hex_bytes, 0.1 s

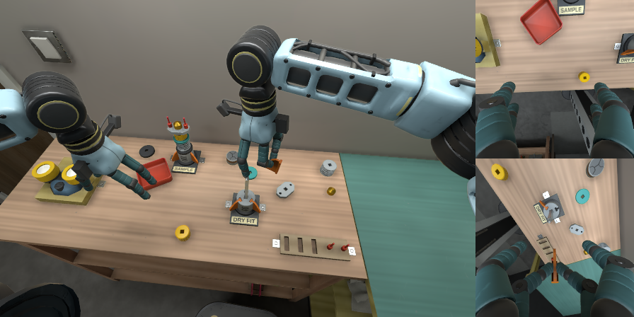R 57 384 297, 14 99 -9, 48 1 88, 81, tips 18 -49 131, 19 48 131, -19 8 129, -19 -8 128. L -261 423 256, 0 100 0, 99 0 -15, 112, tips 19 66 131, 19 -66 131, -19 -66 131, -19 66 131. Base. Camera 1482, 0 79 61, 100 0 0

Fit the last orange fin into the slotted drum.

8938278A784C80A9CE461800800800800800800800800800800800800800800800800800800000800800800800800800800800800800800800800800800
